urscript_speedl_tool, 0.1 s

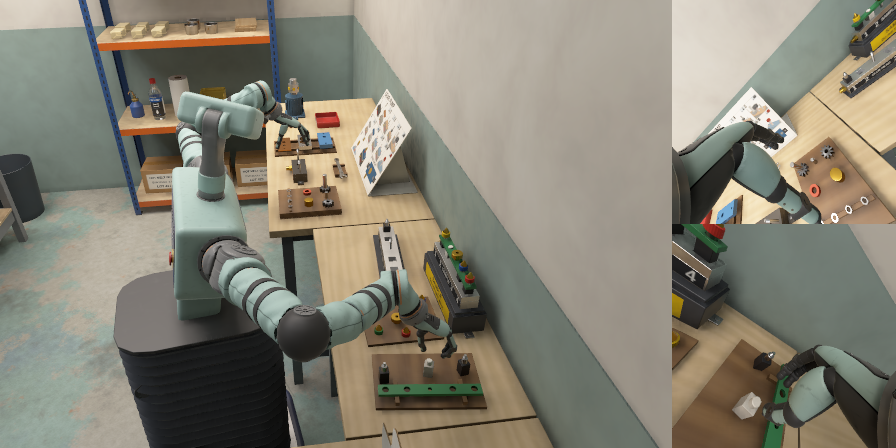R 212 904 840, 0 100 1, 97 0 -24, 33, tips 12 17 104, 18 63 106, 3 61 105. L -155 736 1594, 0 100 0, -96 0 -28, 81, tips 13 10 103, 18 -89 104, 3 -90 105. Base. Camera 1002, -1 55 83, 100 1 0

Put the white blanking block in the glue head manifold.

speedl(in_tool([-0.002, -0.002, 0.030, 0.00, 0.00, 0.00]), a=5) # right
rq_move(150) # right
set_thumb([0.000, 0.000, 0.000]) # right
set_index([0.000, 0.000, 0.000]) # right
set_middle([0.000, 0.000, 0.000]) # right
speedl(in_tool([-0.001, -0.003, 0.001, 0.00, 0.00, 0.00]), a=5) # left
rq_move(0) # left
set_thumb([0.000, 0.000, 0.000]) # left
set_index([0.000, 0.000, 0.000]) # left
set_middle([0.000, 0.000, 0.000]) # left
set_base([0.000, 0.000, 0.00])
